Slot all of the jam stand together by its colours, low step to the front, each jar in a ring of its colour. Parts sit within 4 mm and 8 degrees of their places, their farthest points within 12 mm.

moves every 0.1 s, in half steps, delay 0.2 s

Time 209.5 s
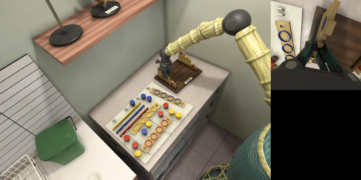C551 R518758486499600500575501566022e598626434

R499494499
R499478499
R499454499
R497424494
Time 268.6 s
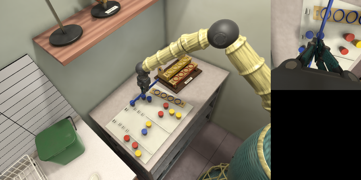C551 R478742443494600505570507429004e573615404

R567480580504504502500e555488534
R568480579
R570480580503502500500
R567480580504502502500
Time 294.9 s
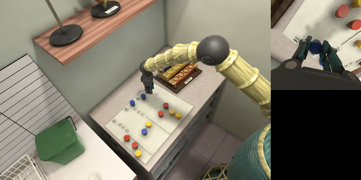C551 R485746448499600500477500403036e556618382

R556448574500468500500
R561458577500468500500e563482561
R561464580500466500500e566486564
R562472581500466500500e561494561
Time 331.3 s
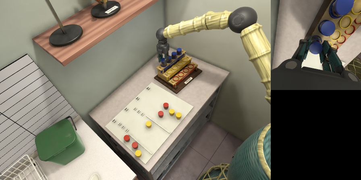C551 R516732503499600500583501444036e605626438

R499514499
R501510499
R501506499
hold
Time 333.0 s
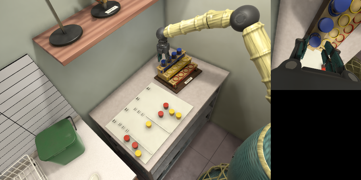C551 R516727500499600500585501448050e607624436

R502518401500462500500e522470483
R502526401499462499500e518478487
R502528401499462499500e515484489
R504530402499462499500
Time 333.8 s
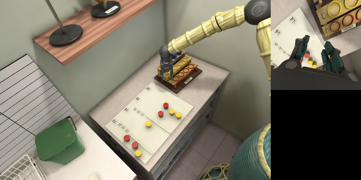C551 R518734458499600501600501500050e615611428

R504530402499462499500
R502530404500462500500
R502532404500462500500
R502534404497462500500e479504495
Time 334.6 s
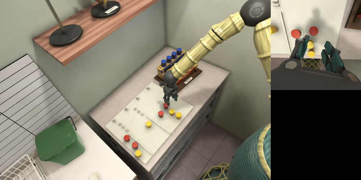C551 R519750417499600500583500555050e608609423

R500538479499490499500
R502528496
R500514500
R500504500
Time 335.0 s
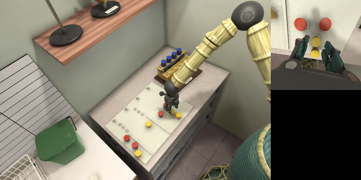C551 R520759408500600500576500565050e600612422

R500500500
hold
hold
R500510500
R500520497
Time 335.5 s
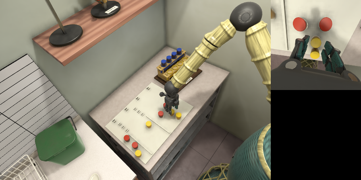C551 R520760408500600500576500565050e599613422

R499532499
R499536499
R501534499e481516506
R500524500500500503500e490514507
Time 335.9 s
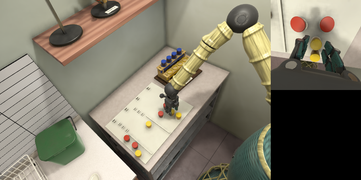C551 R520766408500600500576500565050e596614422

R500512500e494506503
R501504499500500500500
hold
R500500500500500500483
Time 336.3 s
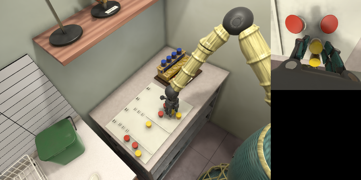C551 R520770408499600500576501565050e593617423

hold
R500498500
hold
R499496499
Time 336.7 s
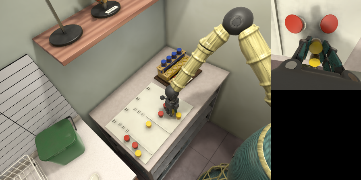C551 R520770408499600500576501565036e593617423

R500480500500500500496
R501460504
R509436522
R516422542e580478520
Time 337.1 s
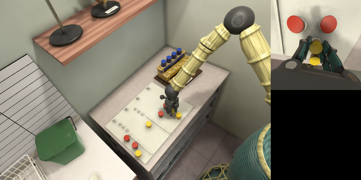C551 R520767408499600500576501565036e594616423

R526426568e593488532
R532442587e589498536
R535458595e582508537
R537468598e573512534
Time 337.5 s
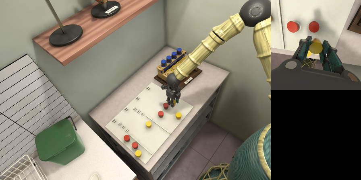C551 R524752420499600500576501565036e610612427

R537474601e568516530
R536476602e564518529
R537480601e558522528
R539482603e555522526
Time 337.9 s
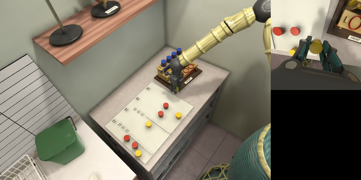C551 R532745442499600499576501565036e627614435

R540484604e550524522
R539482603e544524522
R536482602e540524520
R536482602e536526519
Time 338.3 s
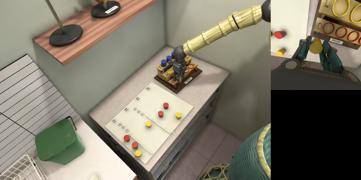C551 R541741465499600499576502565036e640620441

R539482603e533526519
R539480603e527526518
R537480601e522526518
R536484602e516528518
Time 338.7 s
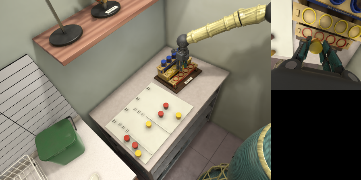C551 R549736487499600499576502565036e649626446

R536488602e510528518
R536496597e503530519
R530510578e498530518
R521524556e493528517
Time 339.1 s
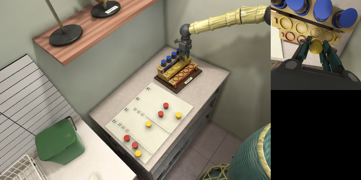C551 R557734510499600499576502565036e653632450

R508528530e492520512
R498522507e493512507
R496514496
R499506496
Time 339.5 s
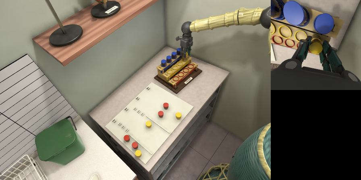C551 R561739521499600499576501565036e653639454

R500500497
hold
hold
hold
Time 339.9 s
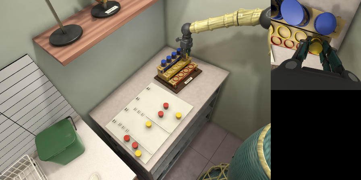C551 R561740521499600500576501565036e652639454

R500502497
R501508499
R501514499501500501500
R499516499
R499514499
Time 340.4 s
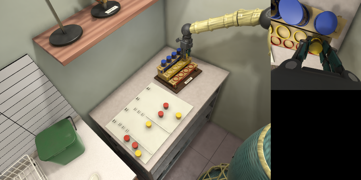C551 R561742521499600500576501565036e652640454

R499512499
hold
hold
hold
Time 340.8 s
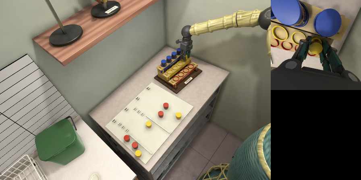C551 R561745521498600500576501565036e652641455

R500500497500500500511
hold
hold
hold
R500488500
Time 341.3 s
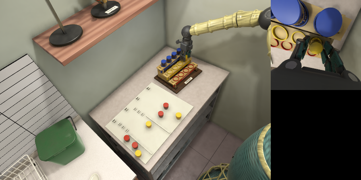C551 R561745521498600500576501565047e652641455

R500472500
R496454487e510482491
R490438466e514470482
R483442440e514460477
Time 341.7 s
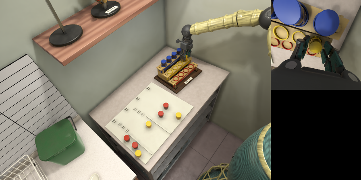C551 R561743521498600500576501565047e652640454

R478466412e510460475
R473490398499500499509e504464478
R471506397e498468480
R473514398e491470481
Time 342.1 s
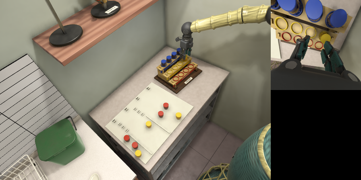C551 R558732509498600501576501565047e655632449

R471518397500500500500e487474482
R473516395e484474482
R473518395e478474482
R473518398e473476482
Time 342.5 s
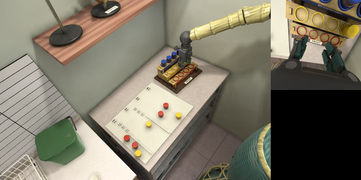C551 R552735486499600501576500565056e654625445

R473518398e467476481
R473518398e464476481
R473518398e459476481
R473518398e454478479
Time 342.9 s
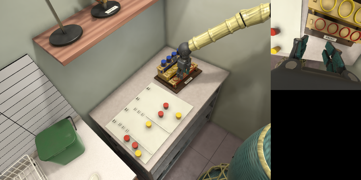C551 R547739464499600501576500565056e648619440

R473518398e450478475
R473518398e446478473
R473518398497500500500e442478472
R473518398e438480470
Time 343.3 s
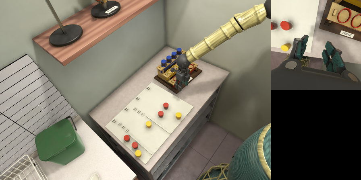C551 R541743441499600501576500565056e637613435

R473520398e435482467
R473522401e432484464
R475528407e428488462
R479536420e428496468
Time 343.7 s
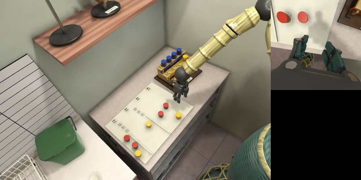C551 R535748419499600500576500565056e623608427

R486542443e436504477
R492540467e451510488
R496530487e470512497
R499518499e486510502
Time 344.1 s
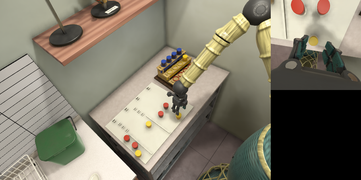C551 R531755402500600501576500565056e607606419

R499508501
R500502500
hold
R500500500
